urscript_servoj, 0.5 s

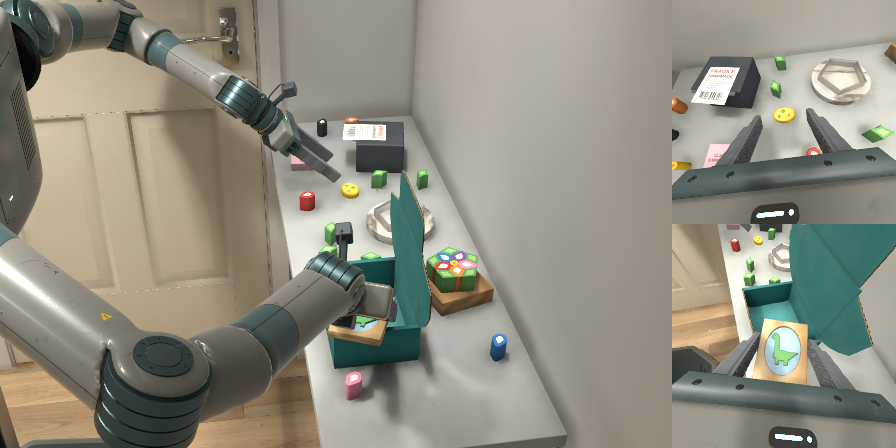R joints 77 42 -96 102 -90 34 -19, 643 -63 908, 21 66 -72, 95 -31 0, 84. L joints 22 72 -47 116 21 -51 -112, 606 485 857, 71 11 -69, 15 -99 1, 80. Torso joints 745. Base. Camera 562 -1091 1777, 3 83 -56, 100 -4 0
servoj([1.3378, 0.7389, -1.6814, 1.7715, -1.5698, 0.6014, -0.3282]) # right
rq_move(87) # right
servoj([0.3876, 1.2617, -0.8192, 2.0256, 0.3641, -0.8921, -1.9477]) # left
rq_move(97) # left
set_torso([0.745])
set_base([0.000, 0.000, 0.0000])

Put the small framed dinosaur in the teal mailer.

servoj([1.2659, 0.4633, -1.5655, 1.4383, -1.2366, 0.8386, -0.9190]) # right
rq_move(107) # right
servoj([0.3867, 1.2630, -0.8188, 2.0275, 0.3630, -0.8921, -1.9461]) # left
set_base([0.000, 0.000, 0.0001])
